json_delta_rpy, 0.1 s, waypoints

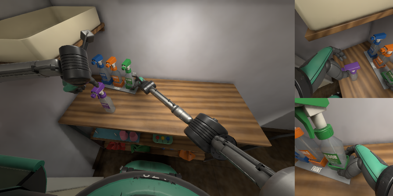R 638 176 37, 14 72 -68, 98 -19 0, 46, tips 15 15 124, 23 76 126, 5 76 125, -10 43 56, -22 42 51. L 403 287 257, 45 -1 -89, -5 -100 -1, 43, tips 15 -18 125, 24 -76 125, 6 -75 125, -10 -40 66, -22 -39 60. Base. Camera 126 8 545, 62 8 -78, 11 -99 -1

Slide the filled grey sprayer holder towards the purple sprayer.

{"right": {"position": {"x": 6.0, "y": 18.8, "z": -2.0}, "rotation": {"roll": 0.1, "pitch": 0.3, "yaw": -0.4}, "grip": 0.33, "thumb": {"thumb_x": 6.6, "thumb_y": 40.7, "thumb_z": -12.3}, "index": {"index_x": -0.8, "index_y": -21.8, "index_z": -5.2}, "middle": {"middle_x": 0.7, "middle_y": -19.8, "middle_z": -7.0}, "ring": {"ring_x": -0.3, "ring_y": -0.5, "ring_z": 0.1}, "little": {"little_x": 0.7, "little_y": -0.6, "little_z": 0.5}}, "left": {"position": {"x": 1.5, "y": 0.2, "z": -0.9}, "rotation": {"roll": -0.1, "pitch": 0.1, "yaw": -0.4}, "grip": 0.46, "thumb": {"thumb_x": 0.1, "thumb_y": 0.5, "thumb_z": 0.1}, "index": {"index_x": -0.2, "index_y": -0.2, "index_z": -0.2}, "middle": {"middle_x": 0.0, "middle_y": -0.1, "middle_z": 0.0}, "ring": {"ring_x": 0.0, "ring_y": 0.0, "ring_z": 0.1}, "little": {"little_x": 0.1, "little_y": 0.0, "little_z": 0.0}}, "base": {"forward": 0.0, "left": -0.1, "turn_left": -0.1}}
